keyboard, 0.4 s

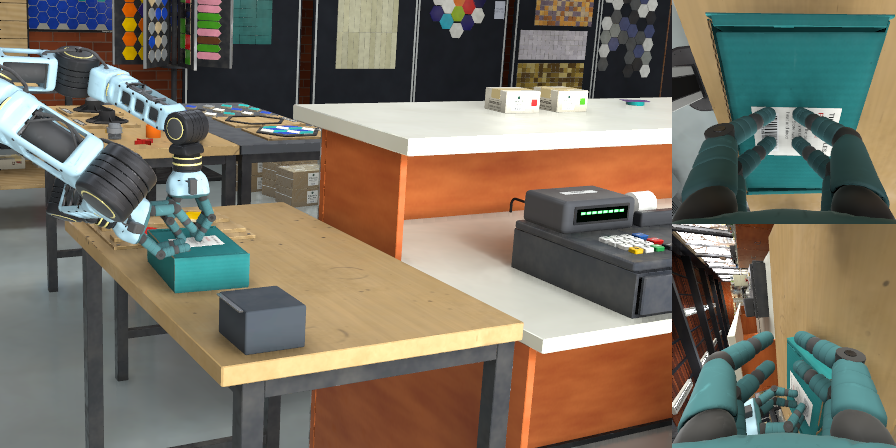R -262 469 1803, 87 34 36, -31 94 -13, 21, tips 19 -18 131, 19 19 131, -19 18 131, -19 -18 131. L -281 516 1992, 2 100 1, 92 -2 39, 17, tips 19 16 131, 19 -16 131, -19 -17 131, -19 17 131. Base. Camera 581, 1 24 97, 100 -4 0

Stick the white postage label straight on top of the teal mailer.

L> d9 f5 s23
